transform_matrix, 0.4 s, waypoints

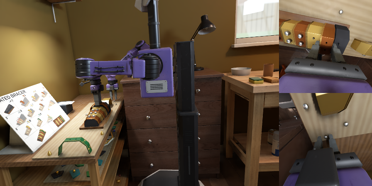R 441 -387 39, 0 0 -100, 100 8 0, 26. L 446 -41 108, 0 1 -100, 8 -100 -1, 41. Base. Camera -12 1118 444, 15 -96 -24, -99 -13 -8
right matrix: -0.082 0.997 0.002 0.441 0.997 0.082 0.002 -0.387 0.002 0.002 -1.000 0.039; gripper: 0.026
left matrix: 0.997 0.083 -0.002 0.446 0.083 -0.997 0.006 -0.041 -0.002 -0.006 -1.000 0.108; gripper: 0.041
base: 0.000 0.000 0.000

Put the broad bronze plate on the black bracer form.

right matrix: -0.082 0.997 0.001 0.441 0.997 0.082 0.001 -0.386 0.001 0.001 -1.000 0.022
left matrix: 0.997 0.082 -0.001 0.446 0.082 -0.997 0.005 -0.040 0.000 -0.005 -1.000 0.100; gripper: 0.040
